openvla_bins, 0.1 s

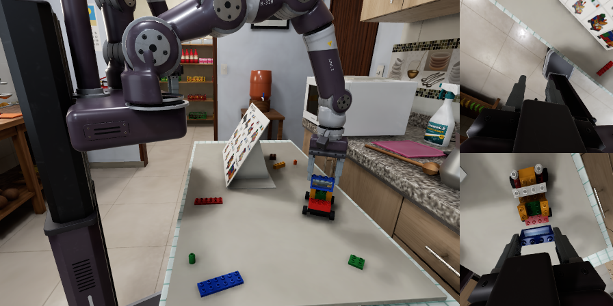R 273 71 716, -1 94 35, 93 13 -34, 63. L -248 -266 1079, -1 94 34, 48 30 -82, 40. Base. Camera 1262, 1 -94 -34

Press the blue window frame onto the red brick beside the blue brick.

129 134 130 128 128 128 145 128 128 128 128 128 128 108 128 128 128
